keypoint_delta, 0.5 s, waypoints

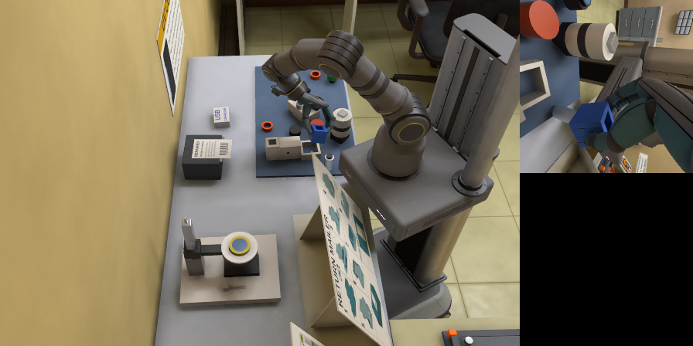R 139 1089 1077, 11 73 -67, 97 8 24, 36, tips 13 14 104, 17 62 105, 4 62 105. Base. Camera 1225, -2 76 64, 100 3 0

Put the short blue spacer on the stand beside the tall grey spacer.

R411500476588500514536507545t502521495i500486497m500492498 B500500500
